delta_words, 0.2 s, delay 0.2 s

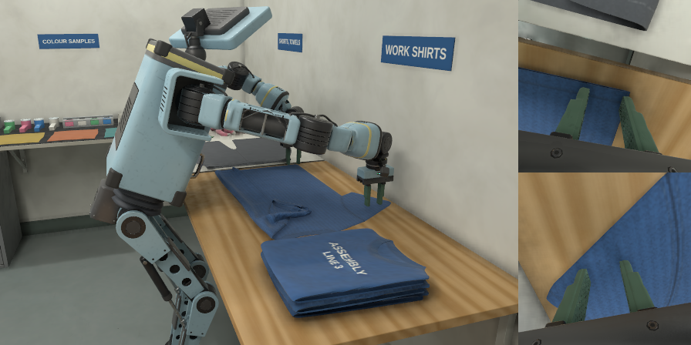R 380 559 1420, 1 100 1, -95 1 -30, 36. L 147 565 1923, -1 100 -1, 95 1 31, 36. Base. Camera 588, 0 30 95, 100 1 0

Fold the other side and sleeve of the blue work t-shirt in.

R right 0 L right 2 near 4 B500500500
